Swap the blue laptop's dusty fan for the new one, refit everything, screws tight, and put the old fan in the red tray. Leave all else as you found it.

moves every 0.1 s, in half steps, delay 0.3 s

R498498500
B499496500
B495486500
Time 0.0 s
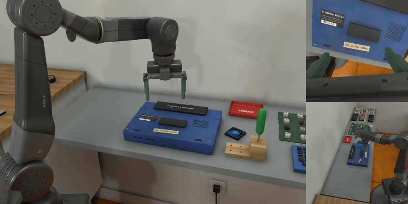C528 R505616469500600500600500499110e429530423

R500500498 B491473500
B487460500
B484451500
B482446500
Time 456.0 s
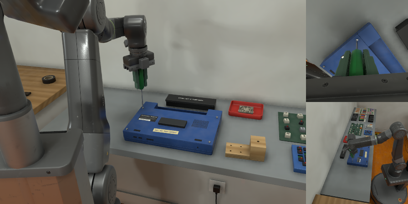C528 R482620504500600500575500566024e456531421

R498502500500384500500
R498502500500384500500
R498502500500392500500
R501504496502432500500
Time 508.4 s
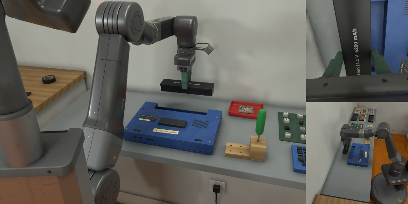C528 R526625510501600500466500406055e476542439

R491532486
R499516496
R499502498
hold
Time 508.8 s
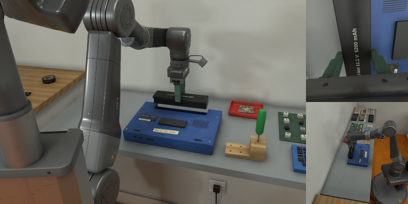C528 R520633499500600500466500406055e471536429

hold
R500502498499500496500
R502508499499500494500
R500512498
R499508498
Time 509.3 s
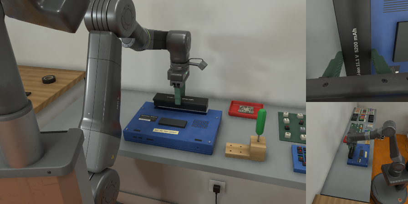C528 R520634499500600500466500406055e472537430

R497504497
R494498499
R494496499
R494496499
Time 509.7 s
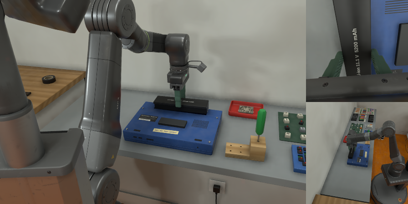C528 R520637499502600499466500406055e472537431

R495500497
R495502497500500502500
R497502497501500504500
R497502497503500505500
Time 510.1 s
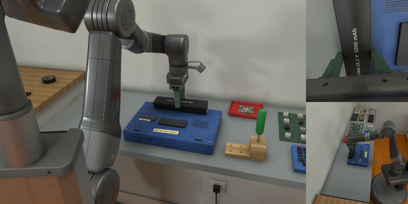C528 R520638499502600500466500406055e472537431

R497500497501500502500
hold
hold
R496502499
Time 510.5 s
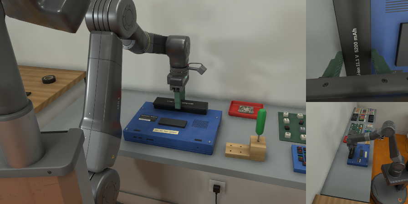C528 R520639499501600500466500406055e472537431

R496510499
R496512499
R496512499
R497512497
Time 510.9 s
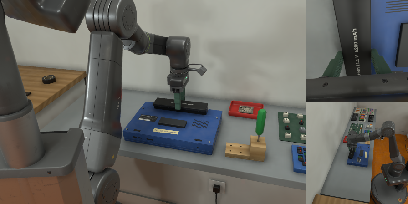C528 R520640498500600500466500406055e472537431

R497512497
R497512497
R499514498
R499520498
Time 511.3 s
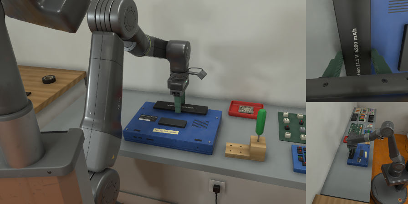C528 R520643498500600500466500406055e473538433

R497524497
R497526497
hold
hold
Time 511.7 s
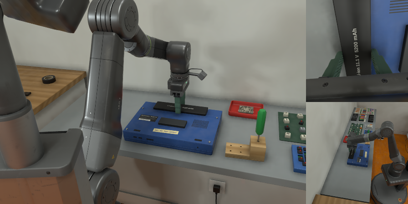C528 R520644498500600500466500406055e473539433

R497518497
R497508497
R497500497
R497494497
R497492497
hold
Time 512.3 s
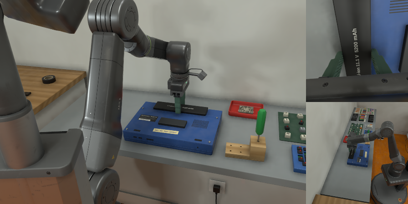C528 R520644499500600500466500406055e473539433

hold
R497494497500500500525
hold
hold
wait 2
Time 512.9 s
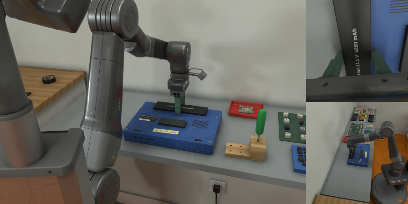C528 R520644499500600500466500406055e473539433

hold
R500492500
R498478500
R499456498
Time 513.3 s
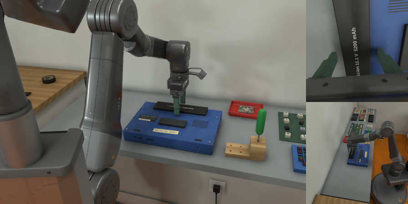C528 R520643498500600500466500406080e473538433

R499436496
R495424486
R489422475
R484428461
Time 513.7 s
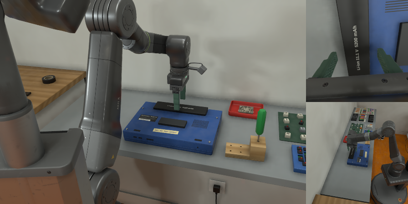C528 R520636498500600500466500406080e472537431

R480440446
R474450434
R471458430
R473462430
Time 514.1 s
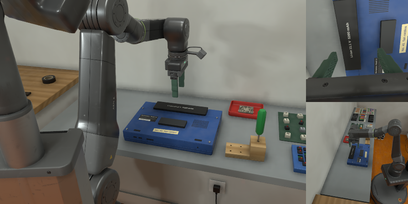C528 R517620492500600500466500406080e468533421

R475466432
R478472444
R484480461
R491488477
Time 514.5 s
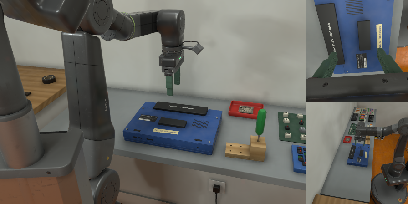C528 R512611477500600500466500406080e462528406

hold
hold
hold
hold
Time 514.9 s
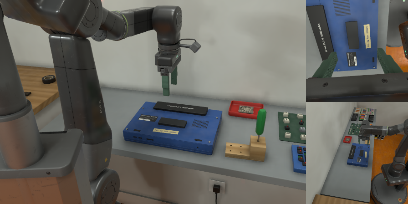C528 R509608469500600500466500406080e457526396

hold
hold
hold
hold
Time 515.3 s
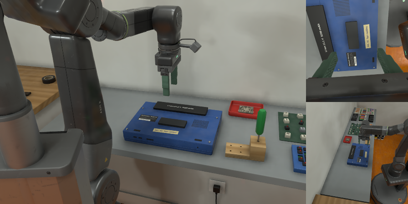C528 R509608469500600500466500406080e457526396

hold
hold
hold
hold
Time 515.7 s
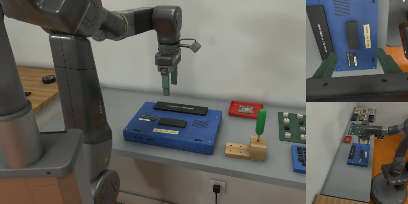C528 R509608469500600500466500406080e457526396

hold
